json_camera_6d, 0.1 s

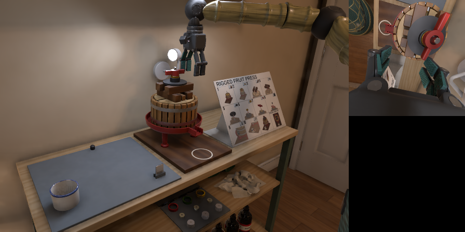R 74 -188 1039, -4 93 38, -56 -33 76, 80. Camera 1274, 3 -93 -37
{"arm": {"position": [0.074, -0.188, 1.039], "rotation": [-0.830, 0.183, -0.527, -0.556, -0.332, 0.762], "gripper": 0.080}}

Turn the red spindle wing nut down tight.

{"arm": {"position": [0.060, -0.192, 1.048], "rotation": [-0.828, 0.194, -0.527, -0.561, -0.324, 0.762], "gripper": 0.097}}
